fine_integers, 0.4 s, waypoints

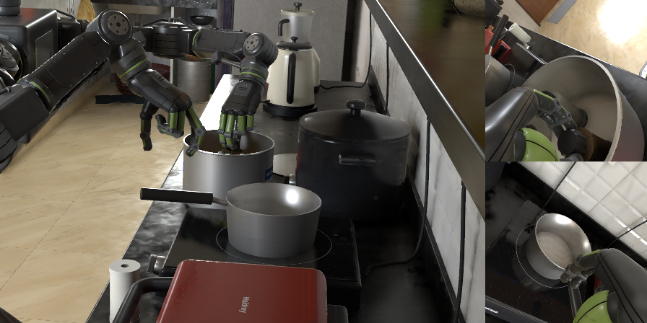R 396 -325 227, 0 0 -100, 98 -19 0, 63, tips 15 8 124, 23 86 126, 6 86 125, -10 40 66, -21 39 59. L 508 66 126, 1 1 -100, 40 92 2, 24, tips 15 -28 124, 24 -67 125, 6 -66 124, -9 -40 64, -21 -39 57. Base. Camera 513 -1697 635, 1 95 -30, 100 0 4
39620,-32475,22672,24180,19985,24,6341,1521,776,12447,2341,8588,12568,607,8645,12510,-971,3996,6595,-2121,3910,5932,50760,6630,12592,6356,30693,238,2386,1497,-2761,12368,2401,-6650,12481,581,-6643,12448,-947,-3984,6367,-2099,-3891,5717,0,0,0

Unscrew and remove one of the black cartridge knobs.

39580,-32432,22684,24176,19983,24,6373,1536,746,12447,2337,8608,12568,603,8665,12513,-976,4003,6652,-2062,3866,5939,50732,6713,12716,-5816,30709,66,886,1697,-4661,11868,2206,-5468,12181,581,-5643,12148,-941,-3978,5906,-1999,-3991,5417,-18,7,0
